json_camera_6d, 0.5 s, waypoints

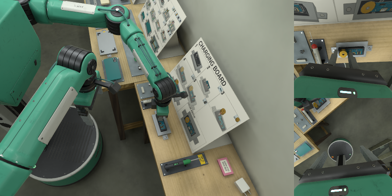R -173 26 670, -2 54 84, -13 83 -54, 110. L 60 76 943, -3 54 84, 2 84 -53, 35. Base. Camera 876, 2 -54 -84
{"right": {"position": [-0.173, 0.026, 0.670], "rotation": [0.991, 0.122, -0.059, -0.134, 0.831, -0.540], "gripper": 0.110}, "left": {"position": [0.060, 0.076, 0.943], "rotation": [0.999, 0.000, 0.036, 0.020, 0.845, -0.535], "gripper": 0.035}, "base": [0.000, 0.000, 0.000]}

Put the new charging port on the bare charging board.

{"right": {"position": [-0.173, 0.026, 0.670], "rotation": [0.991, 0.122, -0.059, -0.134, 0.830, -0.541], "gripper": 0.110}, "left": {"position": [0.052, 0.028, 0.933], "rotation": [0.937, -0.277, 0.213, 0.347, 0.796, -0.495], "gripper": 0.032}, "base": [0.000, 0.000, 0.000]}
